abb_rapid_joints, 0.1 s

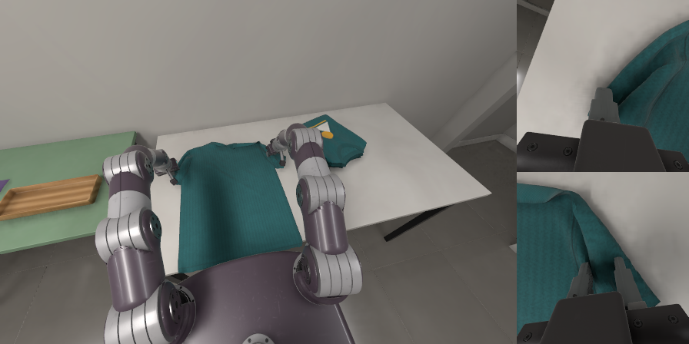R joints 9 65 10 61 32 19 -48, 684 -249 825, 48 10 -87, 19 -98 0, 32. L joints 7 65 6 65 -6 18 10, 671 273 826, 42 9 -90, 20 -98 0, 0. Torso joints 694. Base. Camera 18 -17 1562, 60 -14 -79, -23 -97 0
T_ROB_R: MoveAbsJ [9.1,65.0,10.1,60.6,32.0,19.2,-48.3], vmax, fine, tool0;
T_ROB_R: g_MoveTo 31.7;
T_ROB_L: MoveAbsJ [7.2,65.4,5.9,64.9,-6.0,18.4,9.9], vmax, fine, tool0;
T_ROB_L: g_MoveTo 0.0;
Set_torso [693.7];
Set_base [0.0,0.0,0.0];

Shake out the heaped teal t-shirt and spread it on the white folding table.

T_ROB_R: MoveAbsJ [9.8,65.2,10.3,59.9,33.3,19.6,-50.0], vmax, fine, tool0;
T_ROB_R: g_MoveTo 26.8;
T_ROB_L: g_MoveTo 0.4;
Set_base [-0.2,0.0,0.0];
